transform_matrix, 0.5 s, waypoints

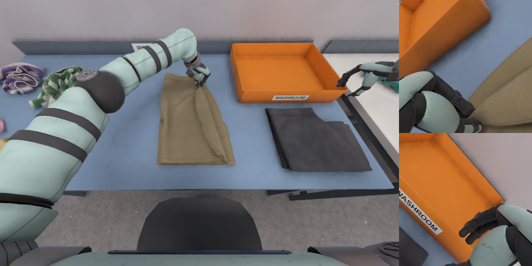R 513 -480 962, 0 0 -100, 100 0 0, 40, tips 13 13 105, 18 66 106, 3 65 105. L 663 -2 848, -1 21 -98, -43 88 20, 1, tips 12 -28 106, 17 -41 105, 4 -41 106. Base. Head 0 49. Camera 178 -2 1274, 48 0 -87, 0 -100 0
right matrix: 0.000 1.000 0.000 0.513 1.000 0.000 0.003 -0.480 0.003 0.000 -1.000 0.962; gripper: 0.040; thumb: 0.013 0.013 0.105; index: 0.018 0.066 0.106; middle: 0.003 0.065 0.105
left matrix: -0.902 -0.431 -0.008 0.663 -0.422 0.881 0.215 -0.002 -0.085 0.197 -0.977 0.848; gripper: 0.001; thumb: 0.012 -0.028 0.106; index: 0.017 -0.041 0.105; middle: 0.004 -0.041 0.106
base: 0.000 0.000 0.000
head: 0.000 0.849

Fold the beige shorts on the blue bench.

right gripper: 0.039; index: 0.018 0.066 0.105; middle: 0.003 0.066 0.105
left matrix: -0.902 -0.432 -0.001 0.663 -0.418 0.871 0.258 -0.007 -0.111 0.233 -0.966 0.848; gripper: 0.000; thumb: 0.014 -0.047 0.099; index: 0.016 -0.030 0.101; middle: 0.004 -0.035 0.103
base: 0.000 0.000 -0.001
